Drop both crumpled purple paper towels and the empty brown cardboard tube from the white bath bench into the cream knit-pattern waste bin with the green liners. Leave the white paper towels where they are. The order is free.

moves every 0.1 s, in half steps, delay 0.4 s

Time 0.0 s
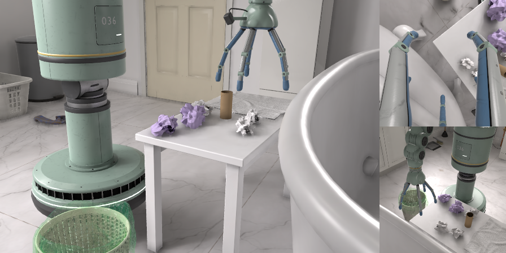C519 R545551495500600500552500585183t500400692i595469692m559581692r441581692l405469692e508440512

hold
R499502517500498500500t500506500i494502500m497495500r503495500l506502500
R495506543500494500500t500512500i489504500m493491500r507491500l511504500
R492510574500490500500t500511500i489503500m493491500r507491500l511503500
R486516598500488500500t500508500i490503500m494491500r506491500l510503500
R487516609500486500500t500505500i490503500m494491500r506491500l510503500
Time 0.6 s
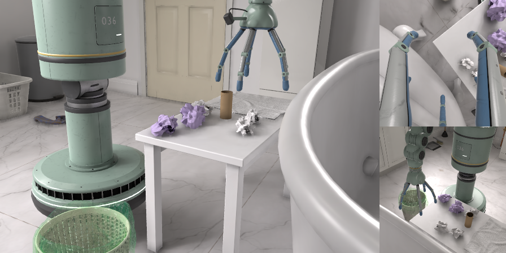C519 R545551496500600500552500585183t500402692i593470692m558579692r442579692l407470692e508439512

R485516611502486501500t500505500i490503500m494491500r506491500l510503500
R484520612500486503500t500506500i490503500m494491500r506491500l510503500
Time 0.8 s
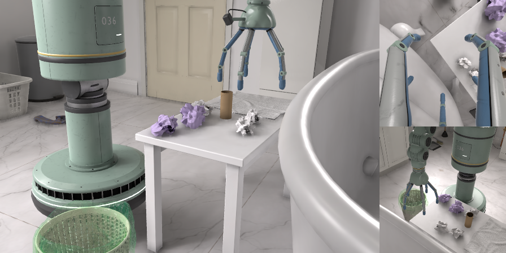C519 R544552503500600500549500587165t500412692i584473692m552572692r448572692l416473692e509437517

R487518612500486500500t500508500i490503500m494491500r506491500l510503500
R486516613502486501500t500508500i490503500m494491500r506491500l511503500
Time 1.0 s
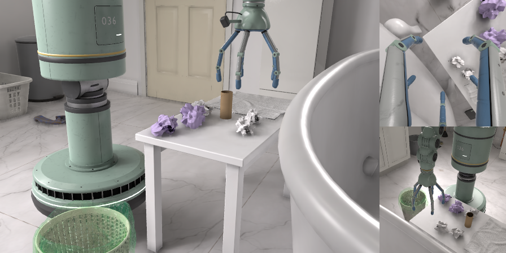C519 R543553511501600500546500589156t500415692i579474692m549568692r451568692l421474692e509436521

R488516610502486501500t500509500i489503500m493491500r507491500l511503500
R487518612502486501500t500509500i489503500m493491500r507491500l511504500
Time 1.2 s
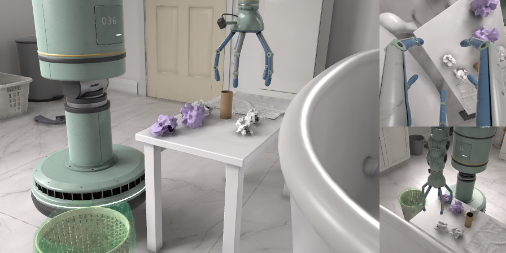C519 R542556526500600500540500592141t500420692i571477692m544560692r456560692l429477692e511435534

R484518612502486501500t500509500i489504500m493491500r507491500l511504500
R486516603502488501500t500509500i489504500m493491500r507491500l511504500
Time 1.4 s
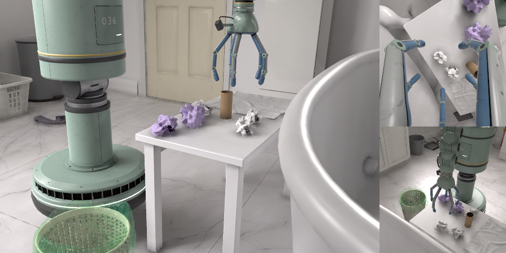C519 R540557535501600499537500593130t500424692i566479692m540556692r460556692l434479692e511435539

R489514590500490500500t500510500i489504500m493490500r507490500l511504500
R493512570500492500500t500510500i490503500m497496500r503496500l505502500
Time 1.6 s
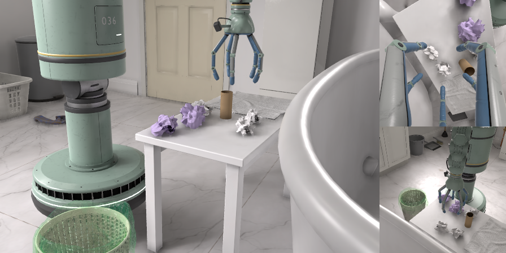C519 R539559546500600500532500595116t500430692i559481692m536550692r464550692l441481692e512435548

R496508551503492500500t500510500i495502500m497496500r503496500l505502500
R497506531t500512500i497501500m498497500r502497500l504501500
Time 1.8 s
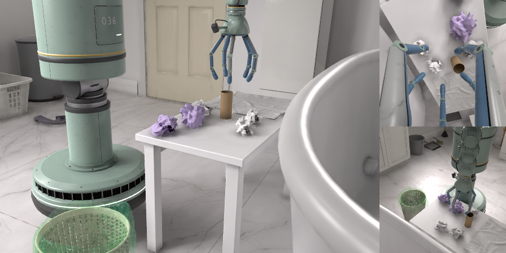C519 R537561558500600500527500596103t500436692i552483692m532544692r468544692l449483692e512436558

R498502514t500505499i492503498m495493498r505493498l508503498
R500500503500500500500t500517496i474508493m483477493r517477493l526509493
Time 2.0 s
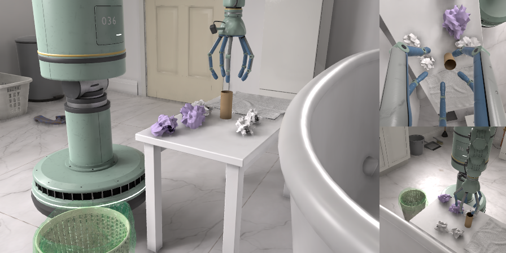C519 R536562568500600499523501597086t500445692i543486692m527537692r473537692l456486692e511437569

Rt500503500i502499500m500501500r500501500l499500500
hold
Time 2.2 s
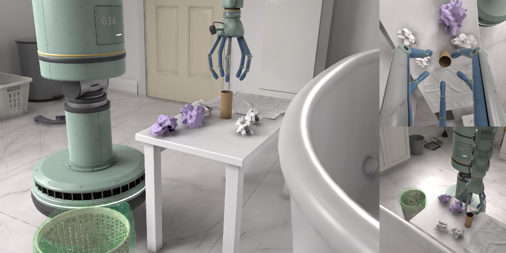C519 R536563572500600500521500598078t500452692i541487692m526536692r474536692l458487692e511438571

hold
R501502498
